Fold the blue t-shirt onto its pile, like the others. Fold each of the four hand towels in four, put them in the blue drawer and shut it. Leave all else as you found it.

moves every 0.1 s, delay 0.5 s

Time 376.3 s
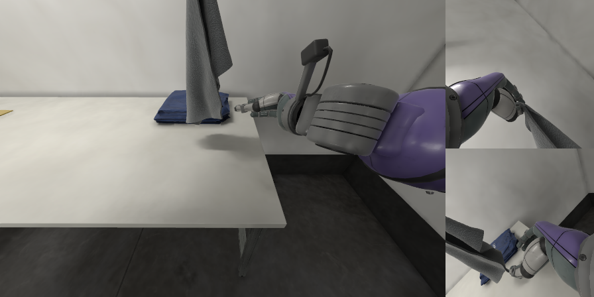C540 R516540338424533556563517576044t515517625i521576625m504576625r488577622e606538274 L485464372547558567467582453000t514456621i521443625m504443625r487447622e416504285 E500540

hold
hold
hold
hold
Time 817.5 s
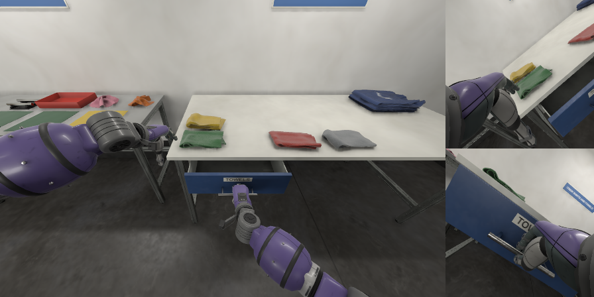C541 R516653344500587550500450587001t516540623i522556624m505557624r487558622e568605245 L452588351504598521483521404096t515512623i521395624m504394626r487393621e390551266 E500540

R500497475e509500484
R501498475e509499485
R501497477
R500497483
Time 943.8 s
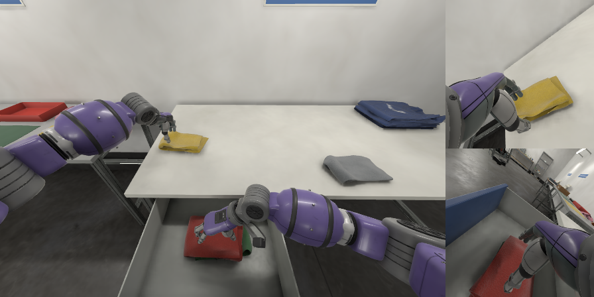C541 R495639297499600499400499500096t515491624i524602625m507602625r490540566e587582270 L444593383500599514499514401054t515488624i524419625m506418626r490460566e408549286 E500540

R500509500
R500509500
R500509500
hold
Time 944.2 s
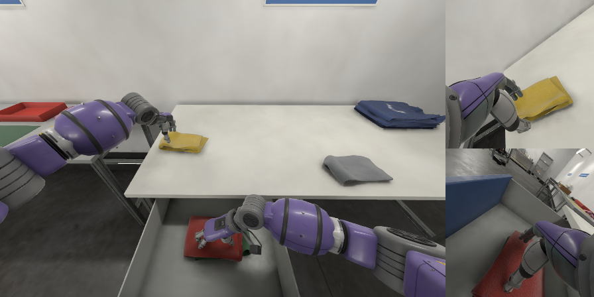C541 R495648296498600499400498500096t515491624i524602625m507602625r490540566e585584269 L444593383500599514499514401054t515488624i524419625m506418626r490460566e408549286 E500540

R500503500
hold
hold
hold
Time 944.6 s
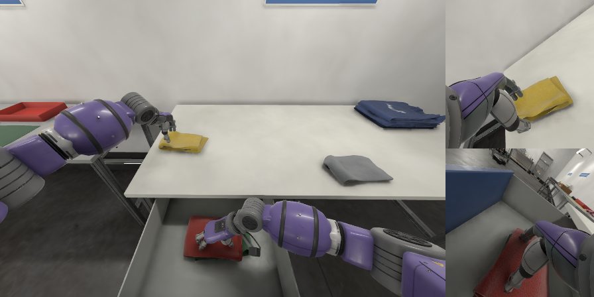C540 R495652296499600499400499501096t515491624i524602625m507602625r490540566e584586268 L444592383500599514499514401054t515488624i524419625m506418626r490460566e408549286 E500540

R500501505m499501500
R500501509
R501501513i499500499
R501501513
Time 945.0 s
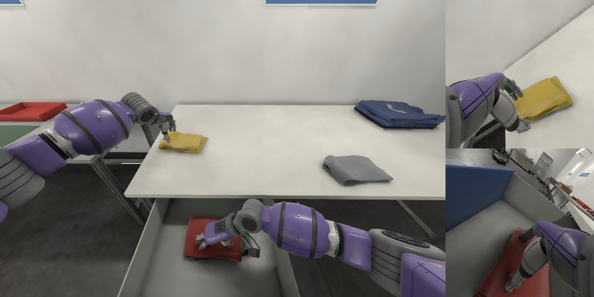C540 R495653296498600499400498500096t515491624i524602626m507602625r490540566e584586268 L444592383500599514499514401054t515488624i524419625m506418626r490460566e408549286 E500540

R501501513i499500499
R500501512i500502498m500501500
R500501512i500504498
R501501512t499501500i501506497
R501501513i501507496
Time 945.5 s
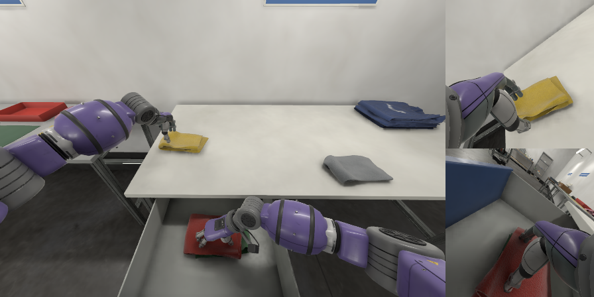C540 R495653300498600499400498500095t516491624i524601626m506602625r490540566e582585270 L444592383500599514499514401054t515488624i524419625m506418626r490460566e408549286 E500540

R501501513i501508496m500501500
R500501512i501507496
R501499511
R503490507i500501500
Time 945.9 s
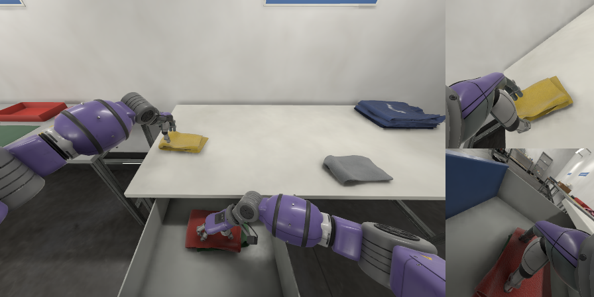C540 R495653305498600499400498500095t516491624i523600626m506602625r490540566e580585272 L444592383500599514499514401054t515488624i524419625m506418626r490460566e408549286 E500540

R505479502i499495503
R506474499t499501499i499494503
R506472498t500499500i500494503m500499500e515486503
R506473497
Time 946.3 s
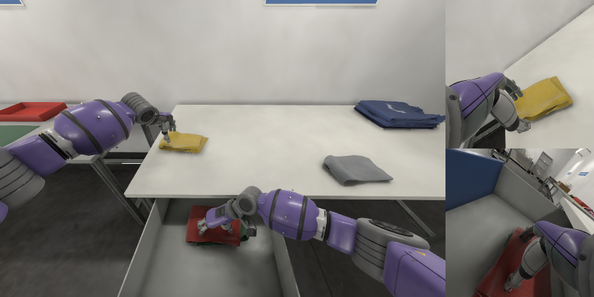C540 R495653309498600499400498500096t516492624i524608622m506603625r490540566e578584274 L444592383500599514499514401054t515488624i524419625m506418626r490460566e408549286 E500540

R506474498
R503485499i500499500
R501494500
hold
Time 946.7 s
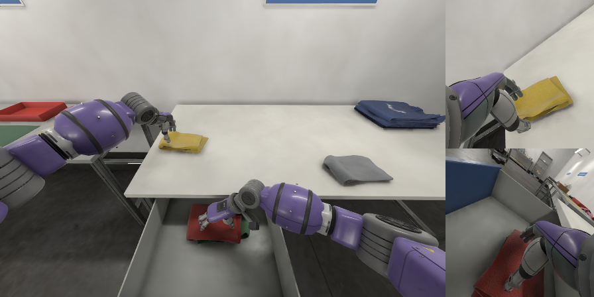C541 R497646310498600500400498500096t515493624i524605624m506603625r490540566e582582274 L444592383500599514499514401054t515488624i524419625m506418626r490460566e408549286 E500540

hold
R505488500 L501500501t500499500m500501499
R510476500 L502501503
R512471501 L502502503t500495500i500502500m500503499r500500499
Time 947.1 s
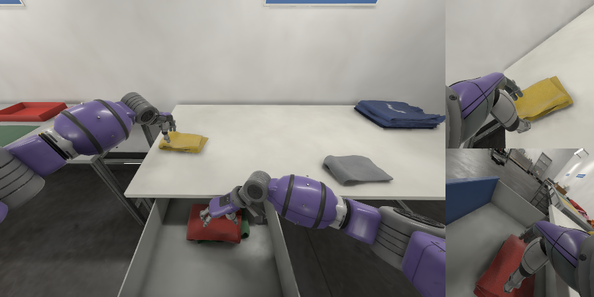C540 R499636310499600500400499501096t515491624i524602626m506603625r490540566e586577275 L444592383500599514499514401054t515488624i524419625m506418626r490460566e408549286 E500540

R512471501 L502502503499500500500t500498500m500502500r500501500
R512471501500500500500 L502502502t500496500i500502500r500500499
R512471501 L502501503t500499500i500502500m500501501r500500501
R512472500 L502502502t500496500m500501500r500499500
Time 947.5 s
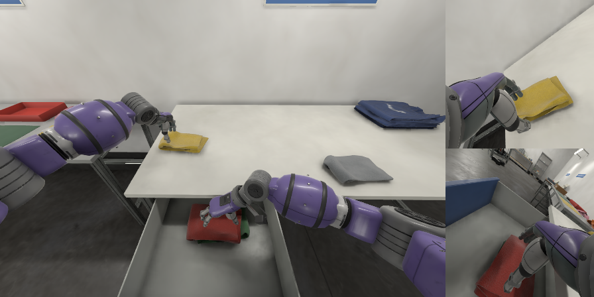C541 R500632309498600500400498501096t515491624i524602625m506603625r490540566e589575275 L444593383500599514499514401054t515488624i524419625m506419625r490460566e409549286 E500540

R511471500e511483501 L503502502499500500500t500499500i500502500m500502500
R511471501 L502502503t500501500
R513473502500501500500t500501500i500499500 L502501503t500501500
R521480506500505501500t500505502i500497501m500497501 L502502502499500500500i500501500r500501500
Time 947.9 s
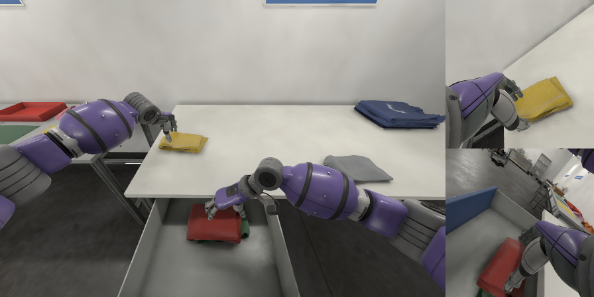C541 R505620310498600500400498501096t515491624i524602625m506603625r490540566e594569275 L445593385500599513499513401048t515484624i524421625m506421625r490460566e410549287 E500540

R529488511500510501500t500502500i500497500m500497500 L502502502
R534493514500513501500t500504501i500498500m500498500 L503502503t500495500i500502500m500502500
R534493514500513501500t500510502i499496501m500496500r500501498 L502501503t500498500
R534492514500513501500t500502500i500498500r500500501 L501501503499500500500t500497500i500502500
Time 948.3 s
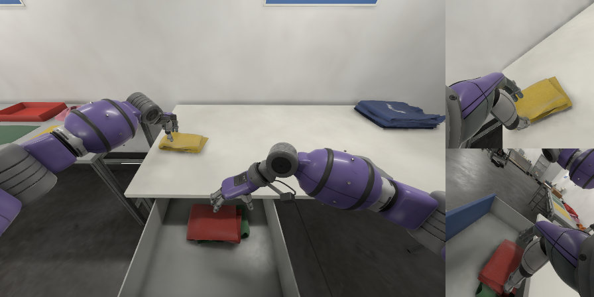C540 R510609310498600500400498501096t515491624i524602625m506603625r490540566e598564275 L446594386500599512499512401045t515483624i524422625m506423625r490459566e412549288 E500540

R534492514500513501500i500496500m500495500r500500501 L502501503t500493499i500504500m500504500r500499498
R534493514500513500500t500497498i500498499 L503502503t500498500i500501500m501500500r500499500
R534493514500513500500t500501499i500497500m500496500 L502502502t500494499i500503499m500503499r500500499
R533493514501513501500i500498500e513487484 L502502502499500500500t500503500i500499500m501500500r500500501
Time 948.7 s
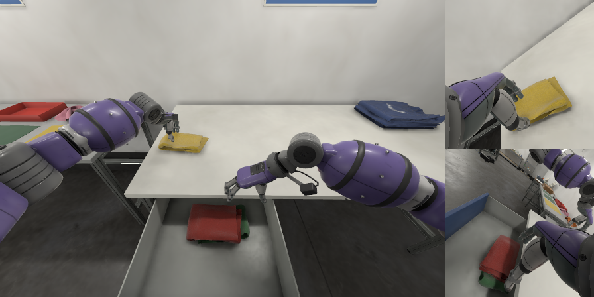C541 R522602315497600501401497516089t515495625i524599626m506600625r490540566e608559268 L447595387500599511499511401043t515481624i524424625m506424625r490460566e414549290 E500540

R534493514501513501500t500504500i500496500m500496500 L502502503t500502500m500499500
R534492514501513501500t500502500i500501500m500499500 L502501503i500500501m500500501r500500501
R534492514500513501500t500508501i500497500m500496500r500500498 L502501502m500501500
R533492514500513501500t500504500i500497500r500500499 L502501502499500500500t500496500i500502500
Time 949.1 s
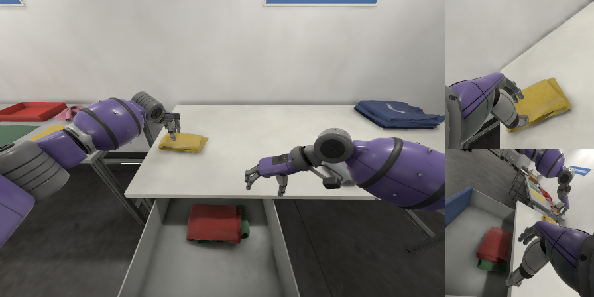C541 R537599321496600502406496534082t515498625i524595626m506595625r490540566e614554260 L448596388500600510499510400036t515477624i524427625m506426625r490459565e416549291 E500540

R534493514500513500500t500504500i500498500m500498500 L502502503t500499500i500502500m500502500
R535492515501513500500t500510500i500495500m500495499r500500498 L503502503t500497500i500503499
R534492514501513501500t500501500i500497500m500495500r500500501 L502502503t500494499i500505499m500504499r500500498
R533493513501513501500t500502500i500497500 L502502503499500500500t500499500i500501500m500501500r500501500
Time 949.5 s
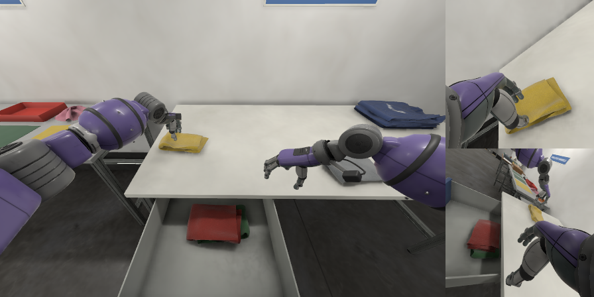C541 R552596327495600504415494552076t515501625i524593626m506591625r490540566e619550254 L449596389500600509499509400037t515479624i524427626m506426625r490460566e418549292 E500540

R533494514500513500500i500501499m500499500 L502502502t500502500r500500501
R534499513500512500500t500506500i500498500m500498500r500500499 L502502502r500500501
R534505511500511500500t500499500i500500499m500499500r500500501 L501504503
R536508510499511499500t500505499i500496500m500497499r500500499 L501505503
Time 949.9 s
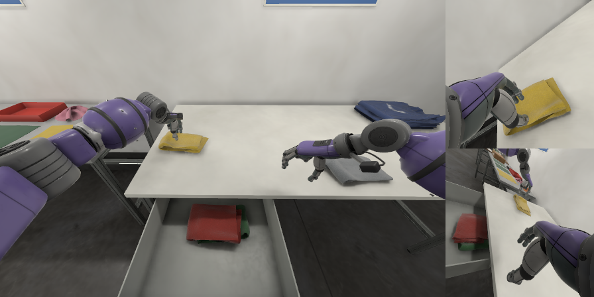C541 R566592333494600505426492567063t515510625i524588626m506587625r490540564e621547249 L450597390500600508499508400032t515476624i524430625m506429625r490460566e420549293 E500540

R536508510499510499500t500497499i500498500m500501500r500500501 L502505502499500500500
R534508511499510499500e500498501 L502504502
R535508511499511499500t500497500 L502504502
R535507511499511499500 L501504503
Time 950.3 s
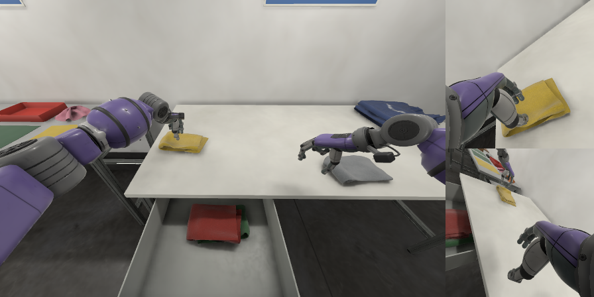C541 R580591338494600506440492579058t515511625i524586625m506584625r490540565e622545247 L451598391500600507499507400032t515477624i524430625m506430625r490460566e423549294 E500540

R534508510499510499500 L502505503499500501500
R535508510500510499500 L502505502
R536508510500511499500 L502504502
R535508510499511499500 L501505502
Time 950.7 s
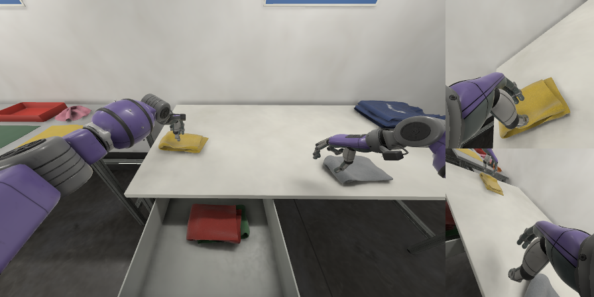C541 R596594343496600505453494588059t515510624i524584625m506584625r490540566e622545247 L451600392500600506499506400032t515477624i524430625m506429625r490460566e425550294 E500540

R533508511499510499500 L502505503
R535508511499510499500 L502505503499500500500
R535508510499510499500 L502504502
R535508510499511499500 L502504502
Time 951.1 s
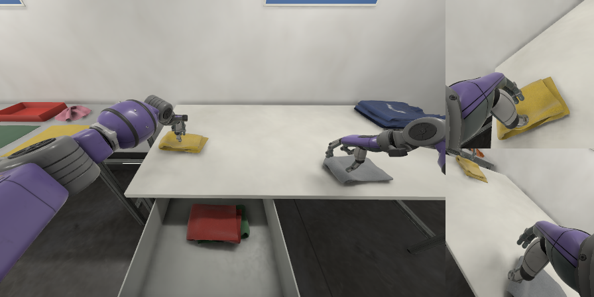C541 R611598347497600504467495594059t515510624i524584625m506584625r490540566e621547250 L452602393499600505499505400032t515477624i524430625m506429625r490460566e428550295 E500540

R534507511500511499500 L501505502
R536507511500511499500 L501505503
R533508510499510499500 L502505503499500500500
R521510507 L501507501
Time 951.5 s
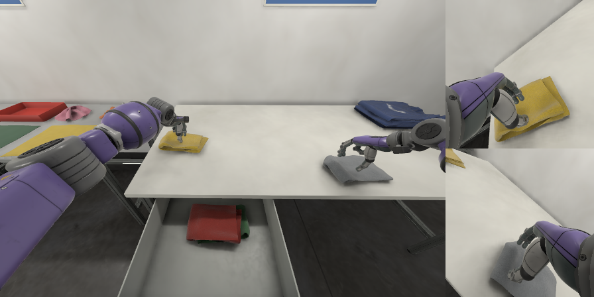C541 R626601351498600503481497598059t515510624i524584625m506584625r490540566e618549256 L453604394499600504499504400032t515477624i524430625m506429625r490460566e431551296 E500540

R506511503500502499500 L500510500
R501512501 L499512500
R500512500 L500511500
R500513500 L500511500
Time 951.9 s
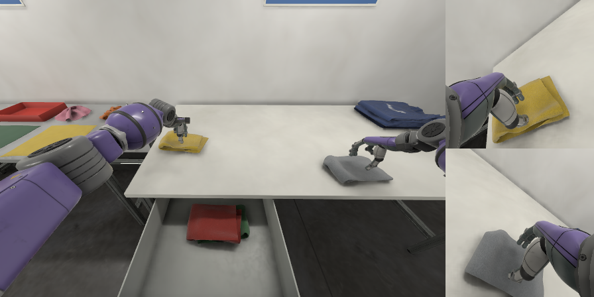C541 R639604355499600502495498600059t515510624i524584625m506584625r490540566e614550263 L453606395499600504499504400032t515477624i524430625m506429625r490460566e433551297 E500540

R500514500 L500512500
R500513500 L500512500
R500511501 L500511500
R500507500
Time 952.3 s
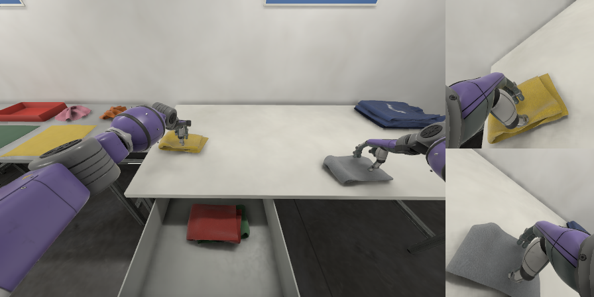C540 R644609357500600501501499600059t515510624i524584625m506584625r490540566e608552270 L454610395499600503499503400032t515477624i524430625m506429625r490460566e436553297 E500540

L500502500t500499501
Ri500501500 L500501500
Li500499500
Rm501501500
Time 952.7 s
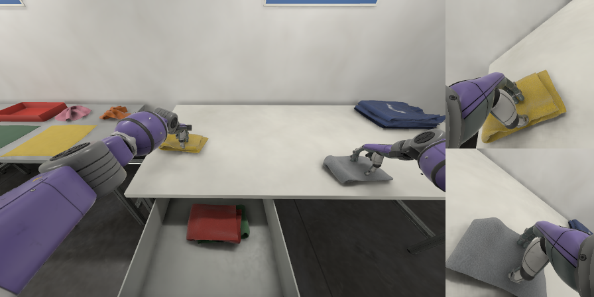C540 R644615356500600501501499600059t515510624i523584625m506584625r490540566e605553273 L454615395499600503499503400032t515477624i524430625m506429625r490460566e439555297 E500540

R500502500 L500502500
R500504500 L500503501
L500504501
Ri500501500 Lt500500499
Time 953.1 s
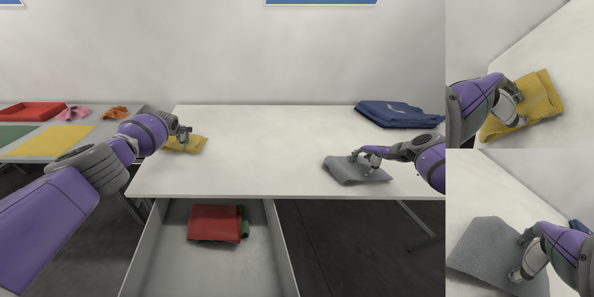C540 R644616357500600502501498600059t515510624i523584625m506584625r490540566e605554273 L454616395499600503499503400032t515477625i523430625m506429625r490460566e439555297 E500540

Rm500500501
Li501499500m500500501
hold
R499503500t500499500
R499504500 L500503500t499500500
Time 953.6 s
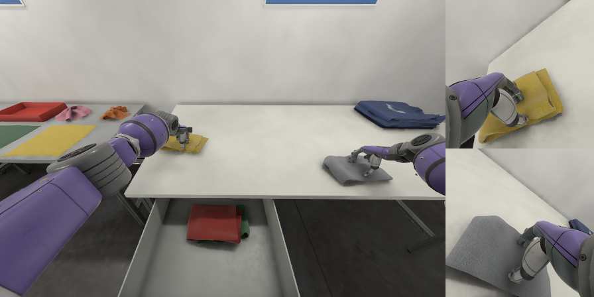C540 R644616357500600502501498600060t515510624i524584625m507584625r490540566e605554274 L454616395499600503499503400032t515477624i523430625m506430625r490460566e440555298 E500540

R496504500 L505503496
R488504499m500501500 L513503489500499500500i500498501
R482504497e518503476 L519503483e476504493
R481504496i501501501 L520503481t501501501
R481504497i501501501 L520503481499499499500
R480504497 L520503481m499501499
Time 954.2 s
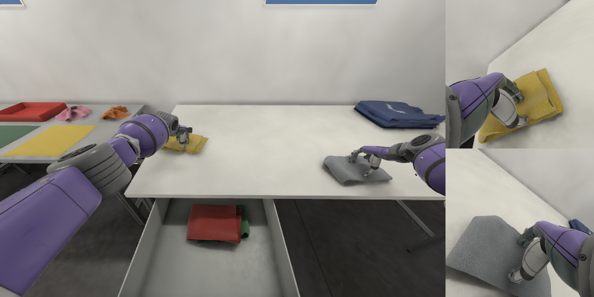C540 R644616357500600502501498600060t515509624i523584625m506584625r490540566e605554273 L454616395499600504499504400032t514476624i524430625m506430626r490460566e439555297 E500540

R480504497 L520503481499499500500i500500499
R481504496 L520503481499499500500
R481504497m500499501 L521503482m500501500
R481504497i501500500 L520503482499499500500t501502500
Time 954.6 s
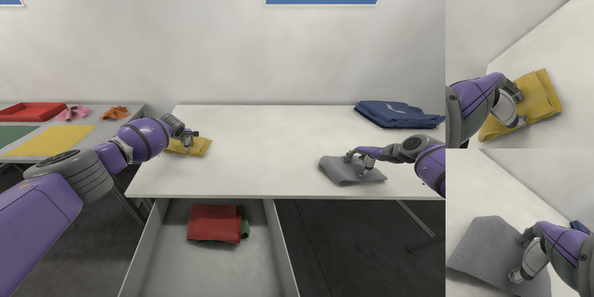C540 R637616356500600502501498600061t515509624i524585626m506585625r490540566e612555264 L462617388499600504501504400032t514476624i524429626m506429626r490460566e430557295 E500540

R481504497t500500501 L520503482i500501501m501501500
R480504497i500500499m500498500 L520503481
R480504497i500500499 L520503481499499499500
R481504496t500504500r500500499 L520503482m500501500e501502500
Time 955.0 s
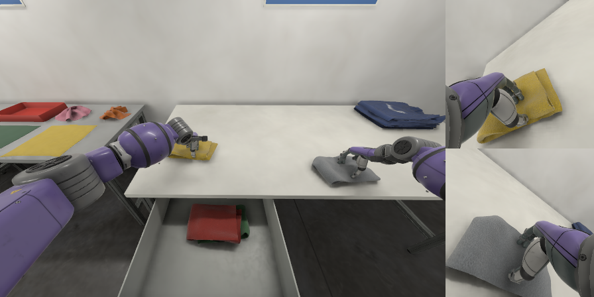C540 R629616355500600503501497600061t515509624i524585626m506586625r490540566e615554259 L470617380499600504502504400032t514476625i524429625m506429625r490460566e427559293 E500540

R481504496t501508499i500499500m500496499r500500497 L521503482499499500500
R481504497t501512499i500497501m500495499 L520503481m500501500
R481504497i500496500m500494499r500500497 L521503481499499500500
R480504497t500505499i500496500m500495500r500500497 L521503481499498500500
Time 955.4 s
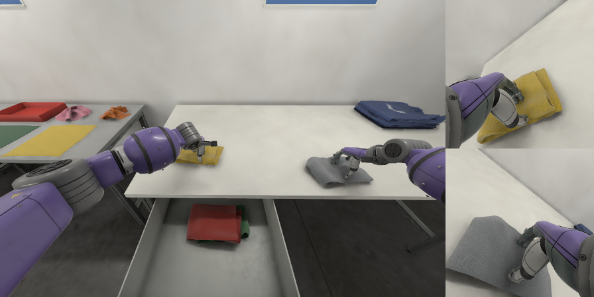C540 R622616354500600503501497600060t515509625i524584625m506585626r490540566e616554257 L478617373500600504504504400032t515477624i524430626m506430625r490460566e427561292 E500540

R480504497i500497500m500495501 L521503481
R481504497i500497500r500501497 L520503482500499500500
R482504496t500499500r500501499e500499501 L520503482500499500500i500500499
R481504496r500501500e500498501 L521503481499499500500
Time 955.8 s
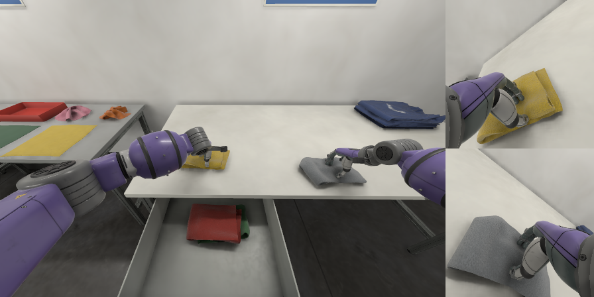C540 R615616354500600503501497600050t515517624i523582625m506582625r490540564e617553256 L485616366499600504505504400032t515477624i524430626m506430625r490460566e427561292 E500540

R481504497r500500502 L520503481499499500500
R481504497r500500503 L520503481499499500500t501501501
R481504496 L520503482499499500500e512503502
R481504496 L521503482499499500500e513503502
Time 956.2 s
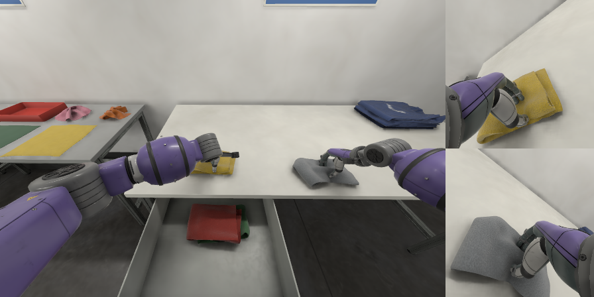C540 R607616353500600502501498600043t515520624i523578625m506577625r490541560e617553255 L494616358499600504508505400032t515477624i524430626m506430625r490460566e431564292 E500540

R481504497r500499501 L521503482499499500500t501502500e514504501
R481504497r500499501 L520503481499498500500e514505501
R485504497 L515503485i501501501
Rr500500501 L507503493
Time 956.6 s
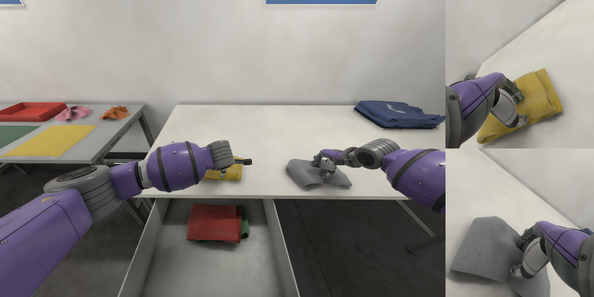C540 R599616352500600503501497600044t515519624i523578625m506576625r490541563e617553255 L502617350499600504510504401032t515477625i524430625m506430625r490460566e435565293 E500540

L503503498
R498504499 Lm500499500
Rt500500501 Lt501501500
R499498499 L501498499m500499500
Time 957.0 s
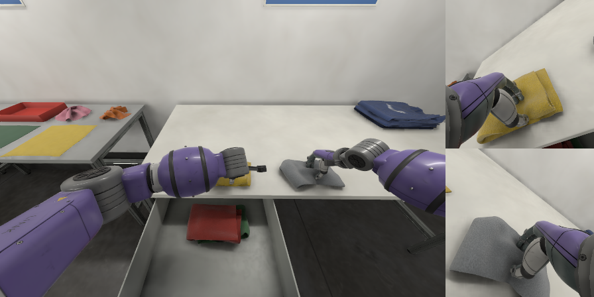C540 R592616351500600502501498600044t515519624i523578625m506576625r490540564e617554256 L509616344499600504512504401032t515477625i524430625m506430625r490460566e440566293 E500540

R499489499 L501489499i500499500
R499482499 L501483499
R499478499m501499500 L500479500t499500500
R500477500t500496500i501501501m500503500r500500502 L500479500t499499500i499500500
R500478500t500491500i501507501m500508500 L500479500
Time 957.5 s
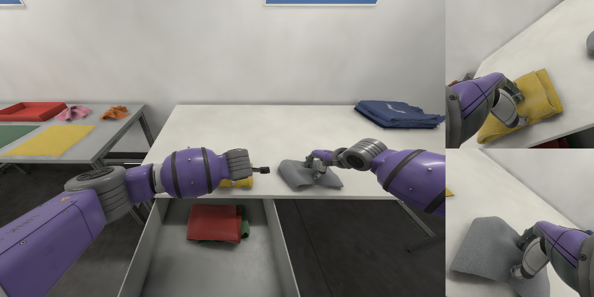C540 R592616351500600502501498600044t515518624i523578625m506576625r490540565e617554256 L510616343499600504512504401032t515477624i524430626m506430625r490460566e441566293 E500540

R497482500500495500500i500506500m500508500r500500501 L492483500501502500500
R492489500499487500500t500499500i500500499m500502500 L478488500501504500500e474491498
R489495499499482499500t500498500i500501500m500502500 L468493500501505500500e465492494
R488496499499481499500t500498500i500502500 L465493500502506500500e462493490
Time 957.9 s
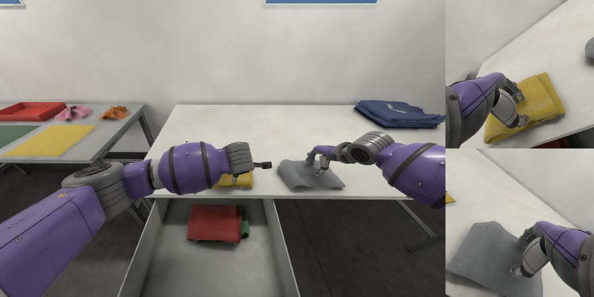C540 R591608350500600502501498600043t515518625i523578625m506576625r490540565e618551255 L510609343499600503512503401033t516478624i524429626m506429625r490460566e440563294 E500540

R488497499499481499500 L467493500501506499500e464494488
R488497500499481500500t500499500i500501500 L467493500501506500500e464494487
R488497500499481500500t500499500i500501500m500501500 L466494500501506500500e465494485
R489496499499481499500 L467493500502505500500e466493484
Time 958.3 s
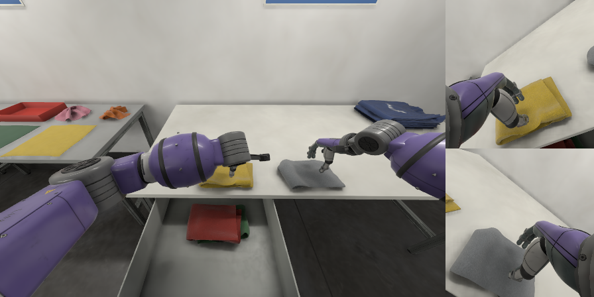C540 R590602350500600501492499600057t515511625i524583625m506583625r490540566e618550255 L506603343499600504509504401032t515477624i523430626m506429625r490460566e435561294 E500540

R488496499499480499500 L466493500502505500500e467491482
R488497499499480499500m500501500 L465493500501506500500
R488496499499481500500 L466493500501506499500
R488497499499481500500 L467494500502506499500
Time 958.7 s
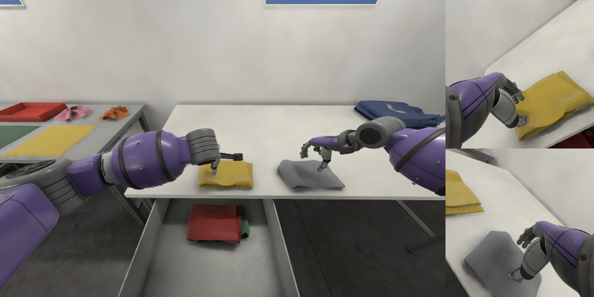C540 R585601350501600500464501593060t515509625i524584626m506584625r490540566e617550257 L491600343500600507500507400032t515477624i523430626m506429625r490460566e420558290 E500540

R488496500499481499500 L466493500502506500500
R489496499499481499500t500499500i500501500 L466493500501505500500
R488496499499481499500 L466493500501505500500
R488496499499481499500e490497515 L466494500501506500500
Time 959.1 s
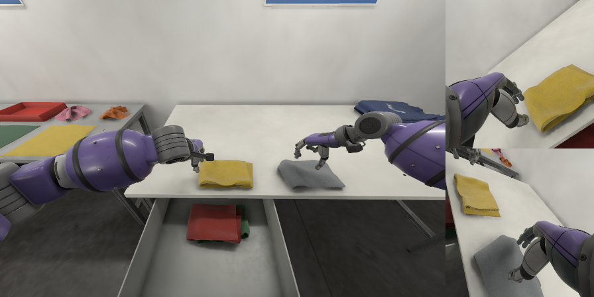C541 R579599349503600499437502577061t515509625i524585626m506585625r490540566e614550262 L475596343501600509491509401032t515477624i523430626m506429625r490460566e402554280 E500540

R488497499499481499500 L467494500502506500500
R489497499499481499500t500499500m500501500 L466493500502505499500e482487475
R488496499499481499500 L466493500502505499500e484485476
R488496499499481499500 L466493500502506500500
